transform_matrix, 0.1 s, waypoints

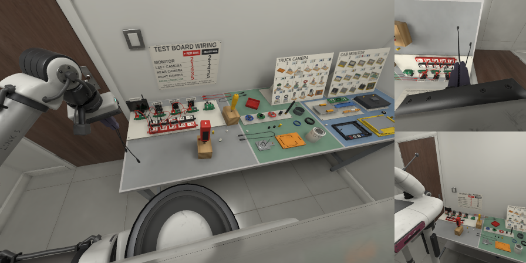R 592 205 302, 21 -1 -98, -24 97 -6, 1. Base. Head -11 52. Camera 243 -15 654, 60 -12 -79, -20 -98 0
matrix: -0.948 -0.241 0.209 0.592 -0.248 0.969 -0.008 0.205 -0.201 -0.059 -0.978 0.302; gripper: 0.001
base: 0.000 0.000 0.000
head: -0.199 0.912

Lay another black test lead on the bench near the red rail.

matrix: -0.949 -0.239 0.206 0.609 -0.245 0.970 -0.006 0.227 -0.199 -0.056 -0.978 0.275; gripper: 0.000
head: -0.185 0.907
